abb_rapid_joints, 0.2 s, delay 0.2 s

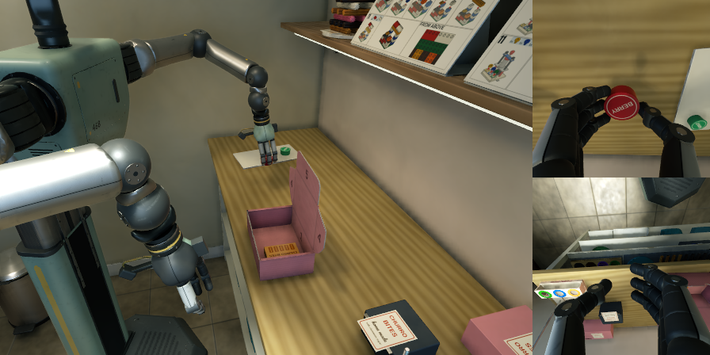R joints 101 80 -104 132 -74 -8 31, 427 -337 205, 24 9 -97, -34 94 0, 26, tips 0 -23 145, 23 21 147, 0 21 147, -23 21 146. L joints 100 66 -116 105 -68 -7 54, 506 407 134, 13 4 -99, -28 96 0, 43, tips 0 31 145, 23 -24 146, 0 -29 147, -23 -22 146. Torso joints 857. Base. Camera 591 -771 730, -7 86 -50, 100 8 0
T_ROB_R: MoveAbsJ [101.4,80.2,-103.5,132.0,-74.1,-7.7,30.8], vmax, fine, tool0;
T_ROB_R: g_MoveTo 26.1;
T_ROB_R: Set_thumb [0.0,-22.8,144.7];
T_ROB_R: Set_index [23.0,21.4,146.9];
T_ROB_R: Set_middle [0.0,21.1,146.7];
T_ROB_R: Set_ring [-23.0,21.0,146.2];
T_ROB_L: MoveAbsJ [100.0,65.9,-116.0,105.0,-68.0,-7.1,53.9], vmax, fine, tool0;
T_ROB_L: g_MoveTo 42.5;
T_ROB_L: Set_thumb [0.0,31.4,144.8];
T_ROB_L: Set_index [23.0,-23.5,145.9];
T_ROB_L: Set_middle [0.0,-28.8,147.0];
T_ROB_L: Set_ring [-23.0,-22.4,145.6];
Set_torso [856.7];
Set_base [0.0,0.0,0.0];

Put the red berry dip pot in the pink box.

T_ROB_R: MoveAbsJ [101.5,80.2,-103.5,132.1,-74.1,-7.6,30.8], vmax, fine, tool0;
T_ROB_R: g_MoveTo 26.3;
T_ROB_R: Set_thumb [0.0,-22.8,144.5];
T_ROB_R: Set_index [23.0,20.8,146.8];
T_ROB_R: Set_middle [0.0,20.5,146.7];
T_ROB_R: Set_ring [-23.0,21.1,146.1];
T_ROB_L: MoveAbsJ [96.9,51.5,-112.4,109.5,-70.1,-9.2,72.7], vmax, fine, tool0;
T_ROB_L: g_MoveTo 27.7;
T_ROB_L: Set_thumb [0.0,24.2,143.3];
T_ROB_L: Set_index [23.0,-21.2,145.8];
T_ROB_L: Set_middle [0.0,-19.9,144.8];
T_ROB_L: Set_ring [-23.0,-21.7,145.6];
Set_base [-0.1,0.1,0.0];
